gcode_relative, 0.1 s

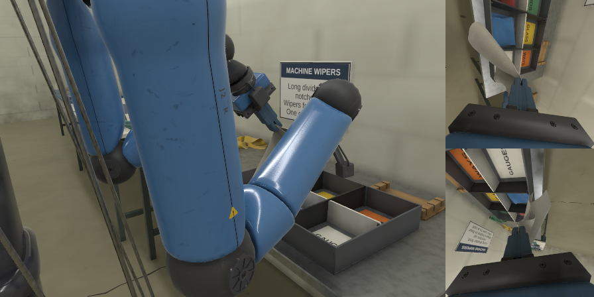R 470 23 276, 33 67 -67, -92 9 -37, 3. L 456 105 340, 62 -7 -78, 78 -7 62, 2. Base. Camera -21 -483 512, 47 83 -29, 86 -51 -5

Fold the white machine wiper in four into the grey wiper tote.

T1 G91 G1 X1.6 Y4.7 Z-4.9 A2.9 B1.5 C1.1 S0.0
T2 G91 G1 X0.9 Y0.3 Z-0.6 A1.8 B0.2 C1.1 S0.0
